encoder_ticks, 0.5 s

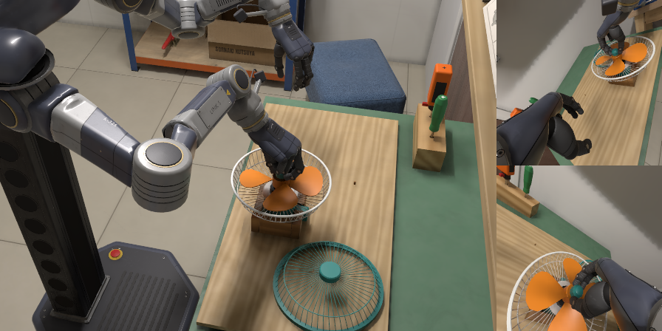R joints 16 83 -97 95 45 -84 93, 512 -16 170, 0 1 -100, 99 -17 0, 18, tips 15 30 124, 24 62 125, 6 63 125, -10 43 56, -22 42 51. L joints 64 52 -58 104 65 -88 -15, 481 259 217, 0 0 -100, -81 58 0, 48, tips 15 -15 124, 23 -78 126, 6 -78 126, -10 -40 66, -21 -40 59. Torso joints 623. Base. Camera 642 -917 1052, -16 70 -69, 98 22 0
2231,2991,945,3128,2560,1090,3111,18,15,30,124,24,62,125,6,63,125,-10,43,56,-22,42,51,2777,2641,1385,3227,2783,1052,1872,48,15,-15,124,23,-78,126,6,-78,126,-10,-40,66,-21,-40,59,623,0,0,2048

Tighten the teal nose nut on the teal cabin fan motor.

1997,3020,943,2811,2777,797,3611,2,18,51,117,21,51,121,6,52,120,-11,44,55,-22,42,51,2776,2642,1386,3228,2783,1051,1874,48,15,-15,124,24,-79,126,6,-79,125,-10,-40,66,-21,-40,59,622,0,0,2048
